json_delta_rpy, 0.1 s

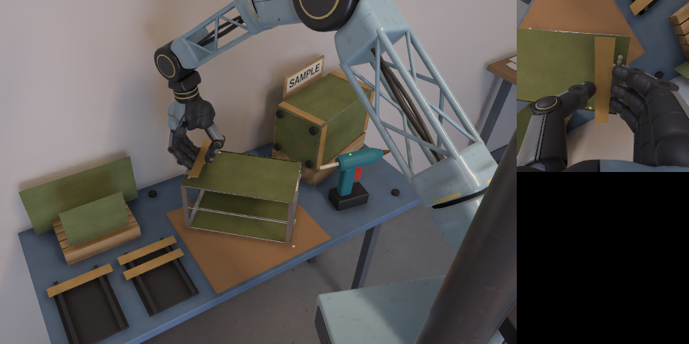R 727 378 210, -5 -12 -99, 36 93 -13, 22, tips 0 -23 176, 30 22 178, 0 22 178, -30 22 178. Base. Camera -243 426 986, 74 -16 -65, -19 -98 3

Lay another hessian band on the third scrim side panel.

{"arm": {"position": {"x": 2.1, "y": 4.0, "z": -4.7}, "rotation": {"roll": 0.0, "pitch": 0.0, "yaw": -0.2}, "grip": 0.05}}
